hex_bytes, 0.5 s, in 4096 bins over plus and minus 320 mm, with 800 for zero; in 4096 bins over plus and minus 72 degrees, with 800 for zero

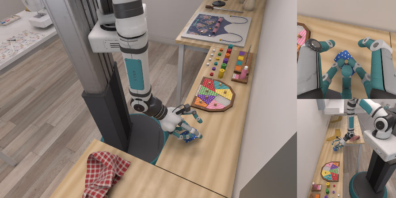R 121 655 410, 73 67 -15, -65 60 -47, 45, tips 0 -59 146, 57 -18 147, 7 10 147, 13 -17 93, -12 -4 148. Base. Camera 714, -6 73 68, 100 8 0

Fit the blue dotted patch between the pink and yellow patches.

6FD66F8C36F295C98ACE8800800800800800800800800800800800800800800800800800800
